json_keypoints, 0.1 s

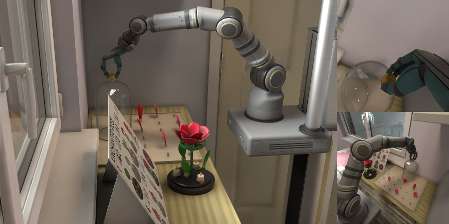R 628 -84 249, 0 0 -100, 94 -34 0, 19, tips 13 23 104, 18 54 105, 4 56 105. Base. Camera 626 1455 711, -13 -92 -37, -99 13 1
{"arm": {"points": [628.1, -84.7, 369.3, 609.6, -77.7, 249.3, 646.6, -91.0, 249.3], "thumb": [13.0, 22.9, 104.2], "index": [18.0, 54.0, 105.3], "middle": [3.6, 55.6, 104.9]}, "base": [0.0, 0.0, 0.000]}

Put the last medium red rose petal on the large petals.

{"arm": {"points": [628.5, -84.9, 374.0, 617.0, -80.5, 254.0, 639.9, -88.8, 254.0], "thumb": [14.0, 39.9, 99.2], "index": [17.0, 43.0, 101.3], "middle": [3.6, 50.6, 102.9]}, "base": [-0.1, -0.1, 0.000]}
